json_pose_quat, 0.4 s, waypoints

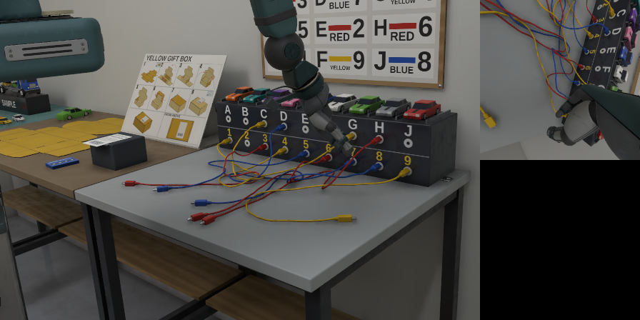R 597 -86 117, 33 -63 -70, 49 75 -45, 12, tips 15 28 124, 15 66 125, 6 43 74. Base. Camera -28 -909 407, 41 87 -28, 89 -44 -7
{"arm": {"position": [0.597, -0.086, 0.117], "rotation": [0.243, 0.189, 0.903, -0.300], "gripper": 0.012, "thumb": [0.015, 0.028, 0.124], "index": [0.015, 0.066, 0.125], "middle": [0.006, 0.043, 0.074]}, "base": [0.000, 0.000, 0.000]}

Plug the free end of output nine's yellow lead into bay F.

{"arm": {"position": [0.557, -0.126, 0.105], "rotation": [0.241, 0.406, 0.850, -0.235], "gripper": 0.011, "middle": [0.006, 0.044, 0.074]}}
